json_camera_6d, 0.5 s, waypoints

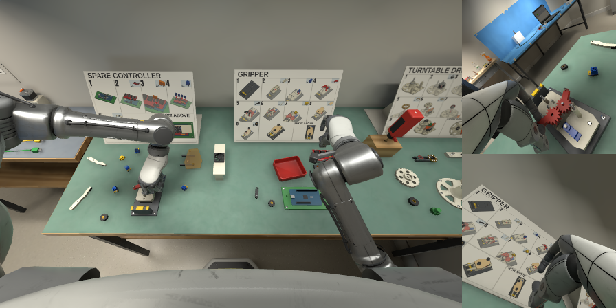R 306 -67 642, 9 9 99, 15 -99 8, 7, tips 17 34 122, 18 68 124, 7 47 80, -11 43 71. L -265 119 687, 2 61 79, 35 -74 57, 1, tips 18 -38 122, 19 -62 123, 7 -48 69, -11 -46 61. Base. Head 0 55. Camera 1531, 0 -57 -82
{"right": {"position": [0.306, -0.067, 0.642], "rotation": [-0.985, -0.141, 0.098, 0.149, -0.986, 0.077], "gripper": 0.007, "thumb": [0.017, 0.034, 0.122], "index": [0.018, 0.068, 0.124], "middle": [0.007, 0.047, 0.080], "ring": [-0.011, 0.043, 0.071]}, "left": {"position": [-0.265, 0.119, 0.687], "rotation": [-0.936, -0.270, 0.227, 0.352, -0.745, 0.567], "gripper": 0.001, "thumb": [0.018, -0.038, 0.122], "index": [0.019, -0.062, 0.123], "middle": [0.007, -0.048, 0.069], "ring": [-0.011, -0.046, 0.061]}, "base": [0.000, 0.000, 0.000], "head": [0.001, 0.959]}

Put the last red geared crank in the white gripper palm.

{"right": {"position": [0.307, -0.067, 0.642], "rotation": [-0.986, -0.138, 0.096, 0.146, -0.986, 0.084], "gripper": 0.007, "thumb": [0.018, 0.035, 0.122], "index": [0.018, 0.068, 0.123], "middle": [0.007, 0.047, 0.079], "ring": [-0.011, 0.043, 0.071]}, "left": {"position": [-0.267, 0.119, 0.689], "rotation": [-0.936, -0.275, 0.221, 0.353, -0.743, 0.568], "gripper": 0.000, "thumb": [0.017, -0.042, 0.120], "index": [0.020, -0.058, 0.121], "middle": [0.007, -0.047, 0.070], "ring": [-0.011, -0.045, 0.061]}, "base": [0.000, 0.000, 0.000], "head": [0.003, 0.959]}
